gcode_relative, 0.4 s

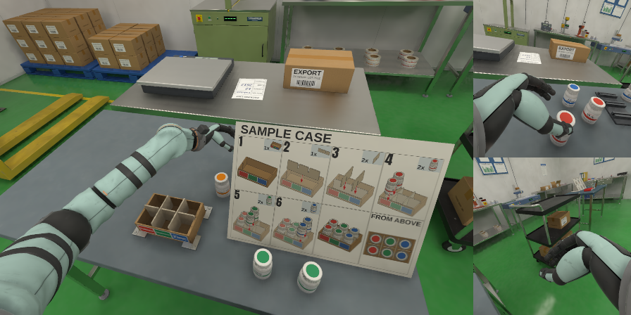R 535 -365 170, 76 31 -58, 38 -92 0, 14, tips 12 26 104, 18 53 106, 4 52 105. L 651 239 114, 25 -78 -57, -95 -31 0, 56, tips 13 -5 105, 18 -74 106, 4 -73 105. Base. Head 20 36. Camera 154 30 570, 66 28 -70, 34 -94 -5

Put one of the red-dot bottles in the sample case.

T1 G91 G1 X0.0 Y0.0 Z0.0 A0.0 B0.0 C0.0 S14.3
T2 G91 G1 X0.8 Y-3.1 Z-4.3 A0.0 B0.1 C-0.3 S56.1
